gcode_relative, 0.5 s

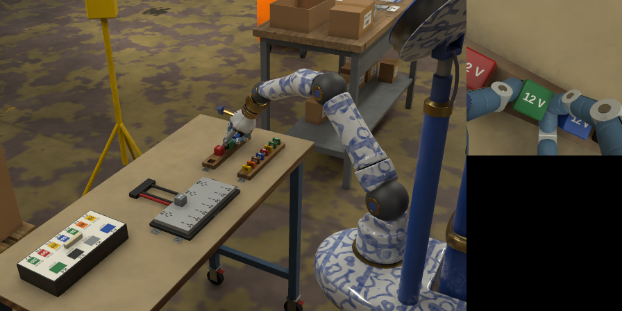R 693 -233 39, 54 0 -84, 0 -100 0, 16, tips 0 -30 145, 4 8 142, -5 7 142. Base. Camera -268 1288 1023, 46 -73 -50, -86 -51 -3

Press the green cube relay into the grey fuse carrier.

G91 G1 X-0.4 Y1.8 Z19.4 A0.0 B0.0 C0.0 S38.5
M100 (thumb) 0.0 -0.6 1.2
